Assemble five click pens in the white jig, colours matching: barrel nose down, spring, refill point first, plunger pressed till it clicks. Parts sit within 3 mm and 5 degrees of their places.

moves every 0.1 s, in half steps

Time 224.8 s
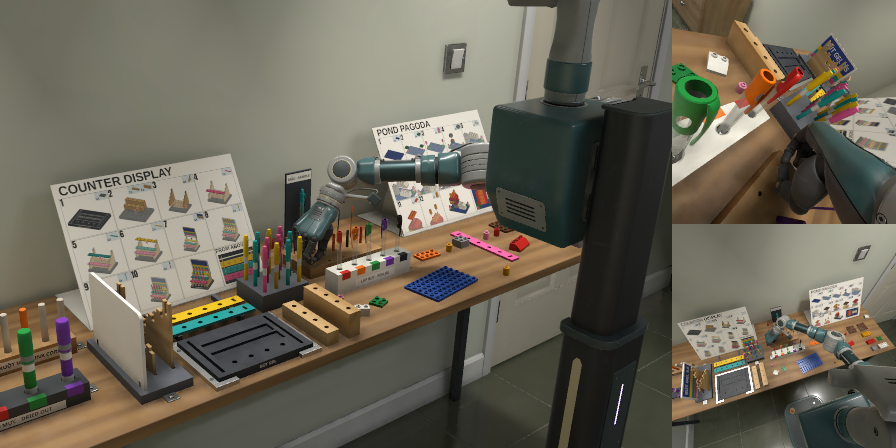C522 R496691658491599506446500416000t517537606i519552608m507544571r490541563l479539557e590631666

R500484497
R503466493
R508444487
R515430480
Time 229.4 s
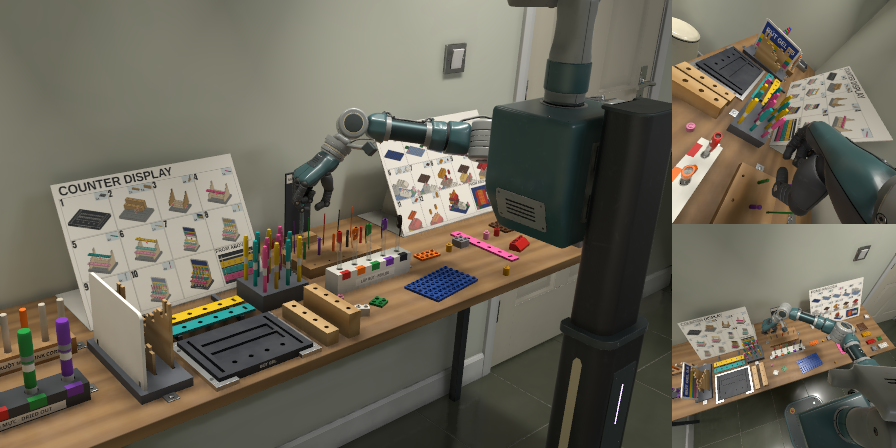C522 R493662662498600502415499448005t518533606i518561608m506543574r490540566l478539559e594619675

R463514545498534497500
R463518545498532497500
R467520543498530497500
R474524533499518498500
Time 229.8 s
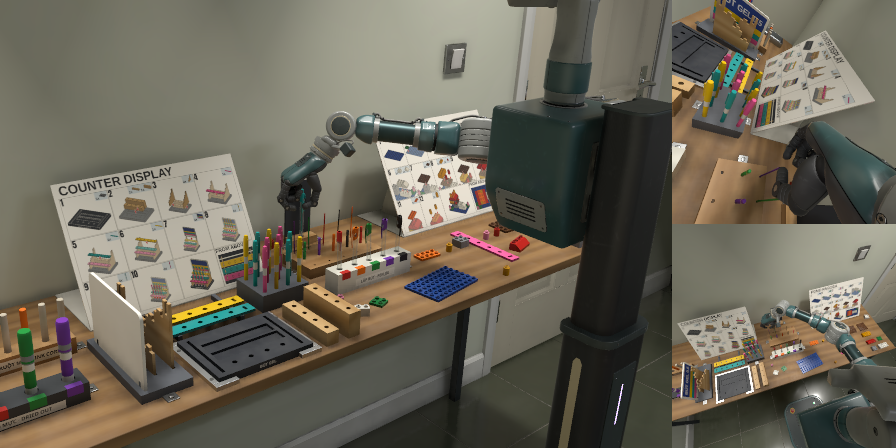C522 R485665672502600499405501470005t518533606i518561608m506543574r490540566l478539559e588618671

R481524521500508500500
R490514510
hold
hold
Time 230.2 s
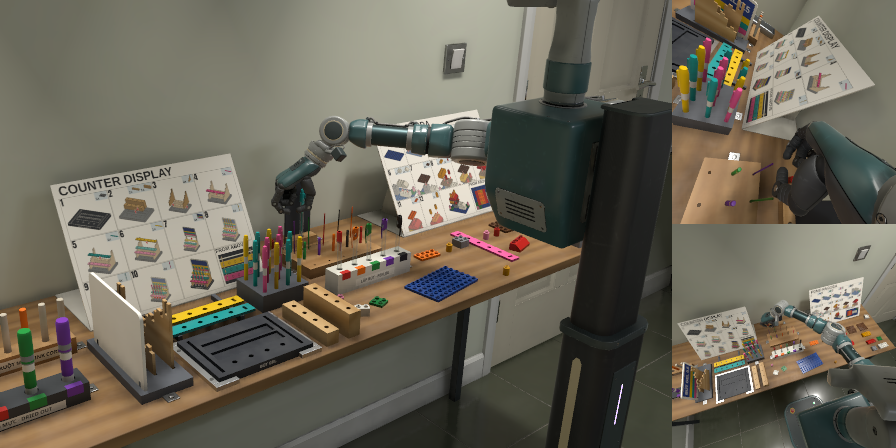C522 R482669676502600499404501473005t518533606i518561608m506543574r490540566l478539559e584618669

R502500496
hold
hold
R500504490504500499500
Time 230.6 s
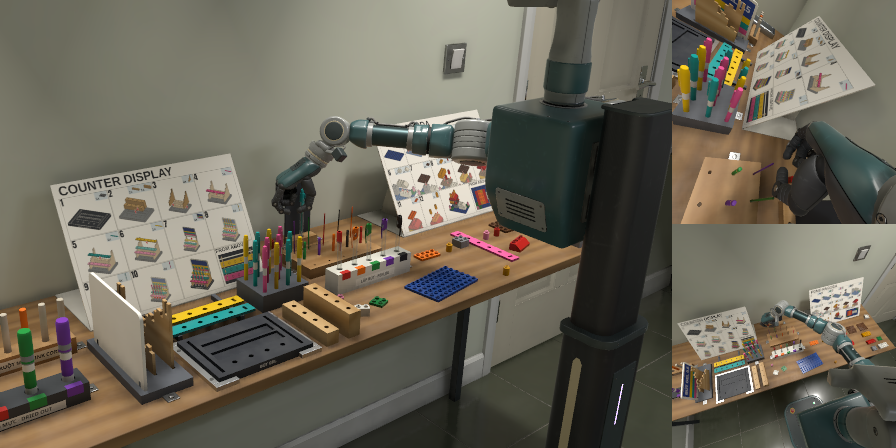C522 R482669676502600499404501473005t518533606i518561608m506543574r490540566l478539559e585619669

R500510483
R501514484504500499500
R502516489
R503516493502500499500
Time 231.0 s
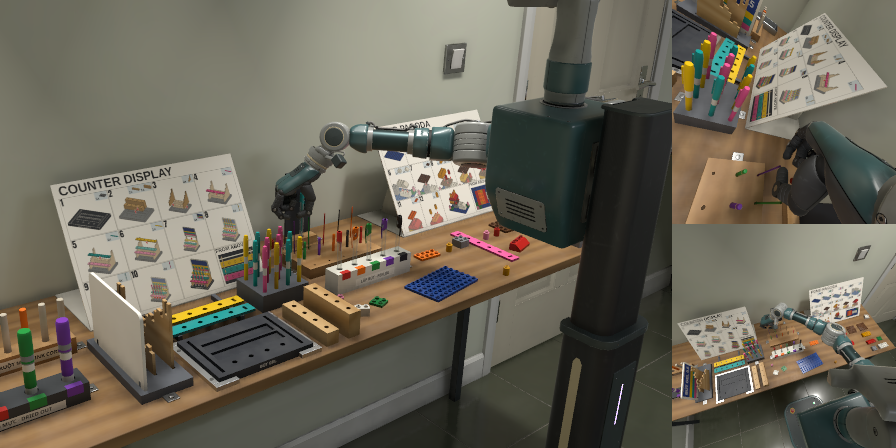C522 R483672673502600502404503474005t518533606i518561608m506543574r490540566l478539559e585620669

R502512496e495498496
R500506497
hold
hold
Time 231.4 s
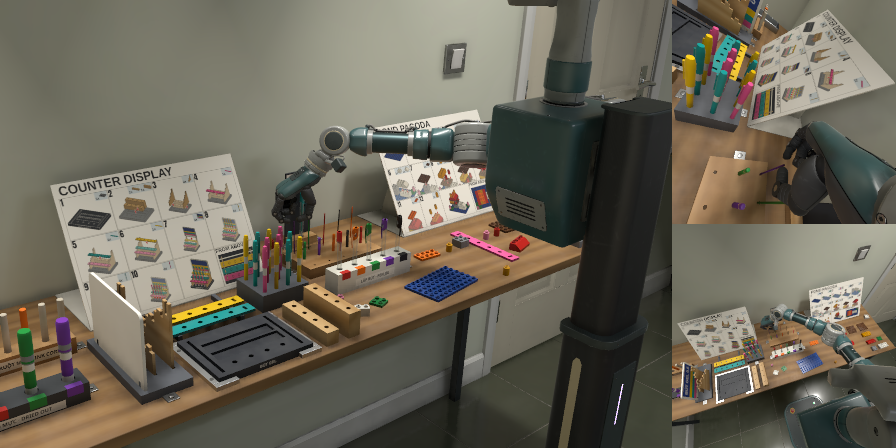C522 R483674673503600502404503473005t518533606i518561608m506543574r490540566l478539559e585620668

hold
Rt500505500i501495500
hold
Ri501495500
Ri500495499
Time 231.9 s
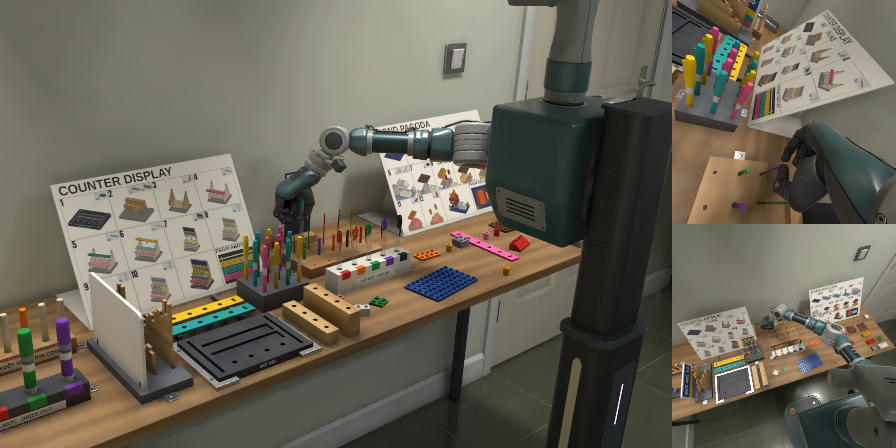C522 R483674673503600502404503473000t518538606i519556608m506543574r490540566l478539559e585620668

Ri500495499
Rt500501500i500496500
Rt500503500
Rt500504500
R500500497t500500499i500498499
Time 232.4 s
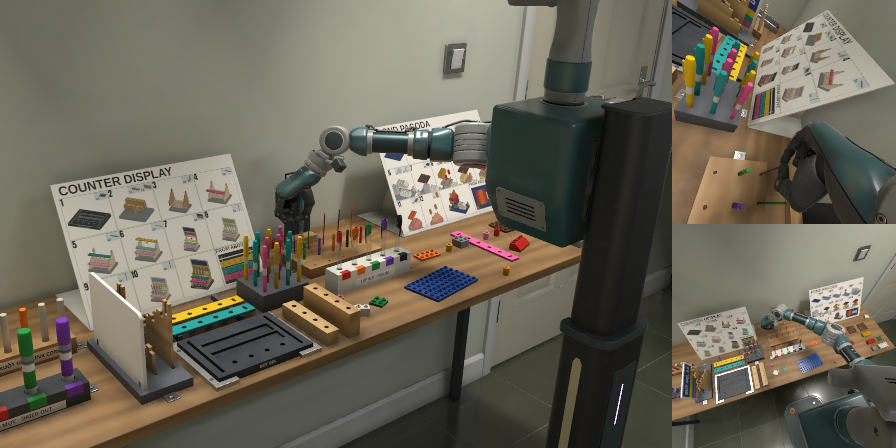C522 R483673673502600502404503473000t517539607i519553609m506543574r490540566l478539559e585620668

Rt500500499m500500498r500500498l501500499
Rl501500498
Rt500502499m500500498r500500497
Rm500500498
R500494497
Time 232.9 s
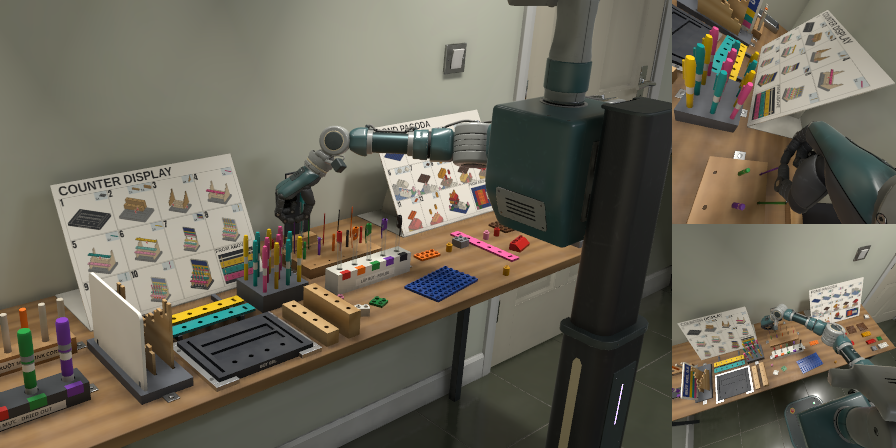C522 R483674673503600502404503473000t517538606i519552608m506543571r490540563l479539557e585620668

R500482497
R500474497
R499472496
R502468496
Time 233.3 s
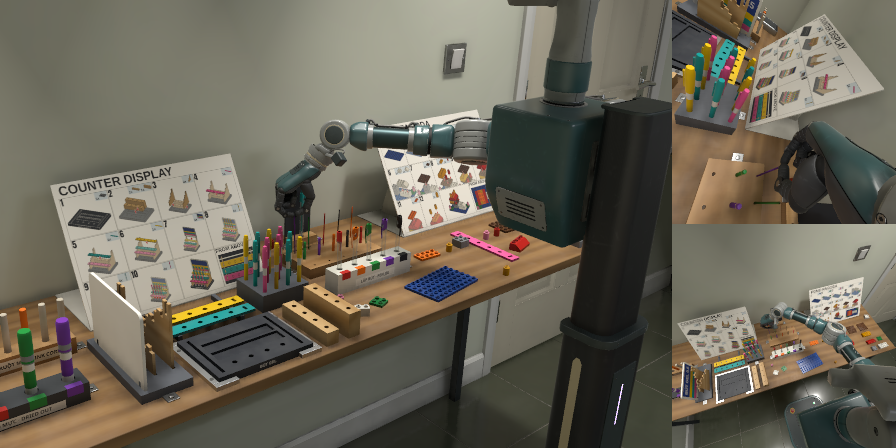C522 R483669673502600502404503473000t517538606i519552608m506543571r490540563l479539557e585618669

R505460497
R521448492
R545436488
R567432484498500501500e567480546
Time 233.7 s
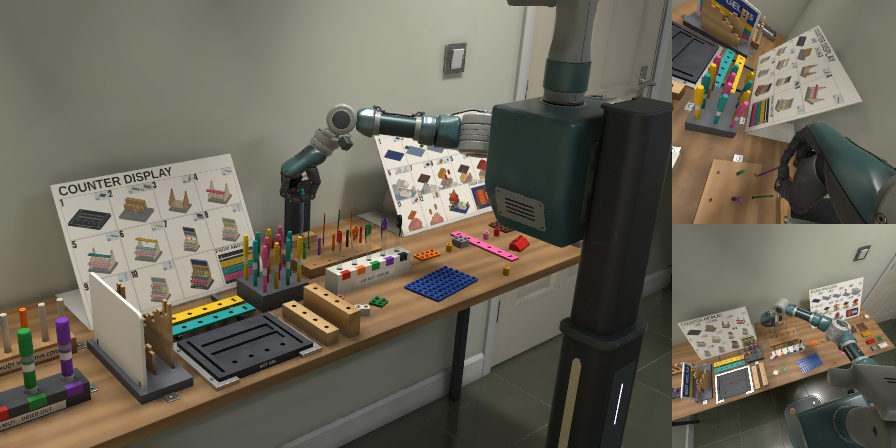C522 R488659672503600502404503473000t517538606i519552608m506543571r490540563l479539557e591615674

R581434482
R587438481498500501500
R590442478498500501500
R593446479498500501500
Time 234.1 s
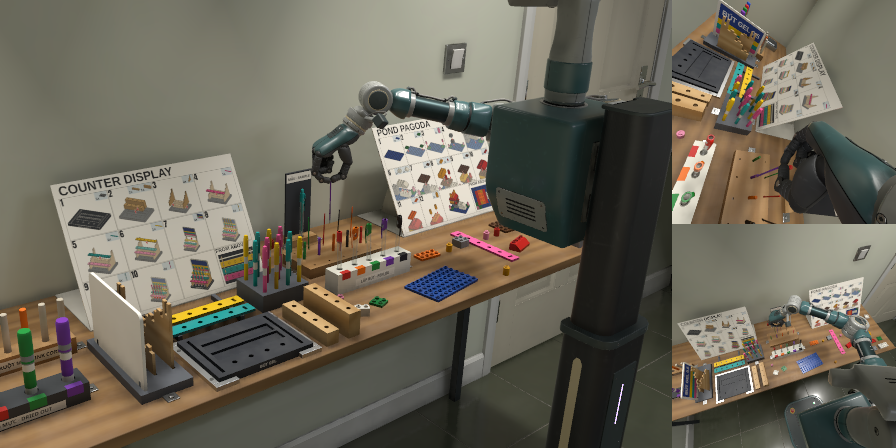C522 R506645668501600501404501474000t517538606i519552608m506543571r490540563l479539557e609611683

R593450479
R593452479497500500500
R592456477497500500500e581482514
R578466479e570482509
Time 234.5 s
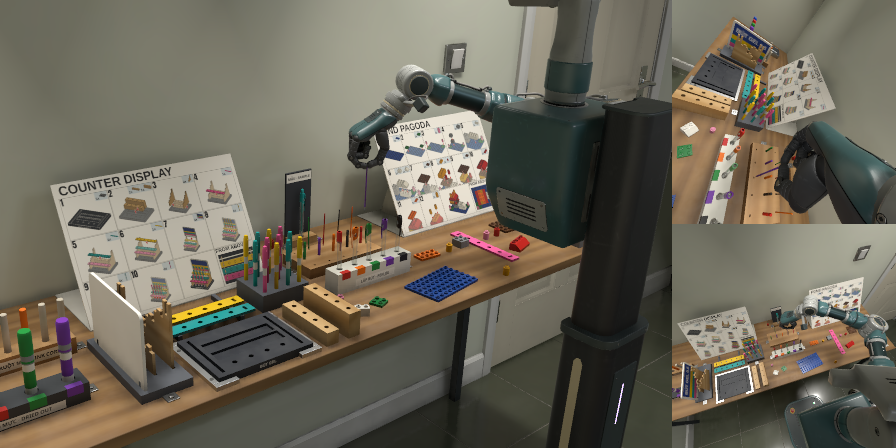C522 R526635664500600501403500474000t517538606i519552608m506543571r490540563l479539557e627608687

R557480484
R534492489
R513498494
hold
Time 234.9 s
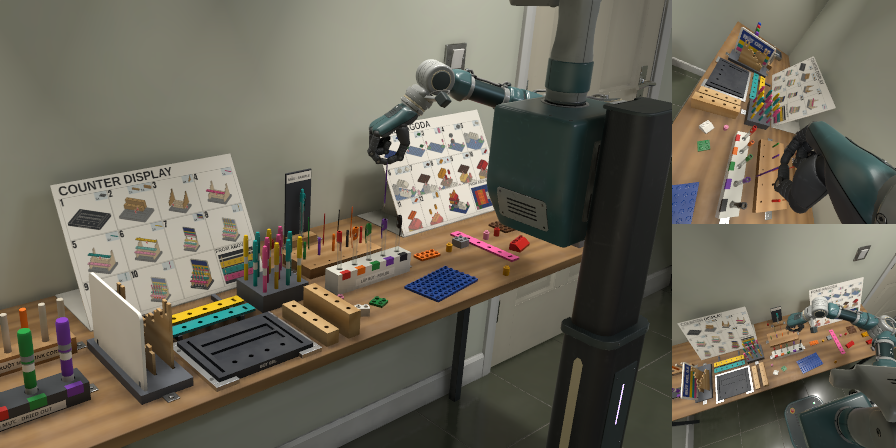C522 R535633662500600500403500474000t517538606i519552608m506543571r490540563l479539557e634607688

R500498497
hold
R502506496
R503520498498500501500
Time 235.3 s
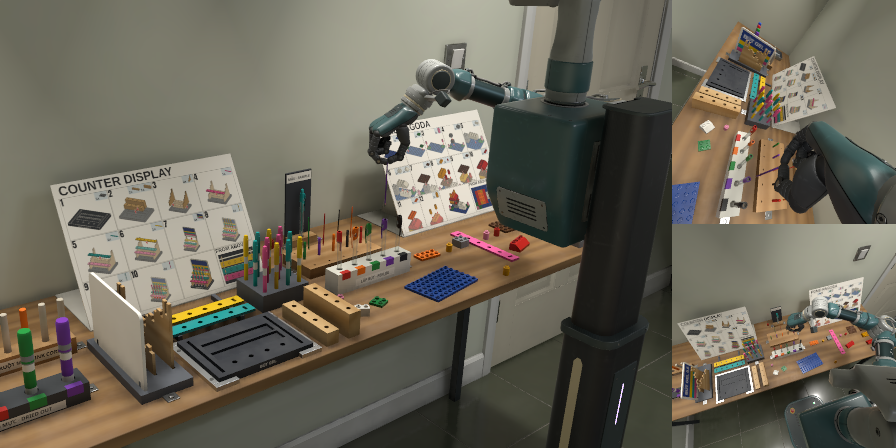C522 R535633662500600500403500474000t517538606i519552608m506543571r490540563l479539557e634607688

R505530497
R507532495500500503500
R504528495
R500524497
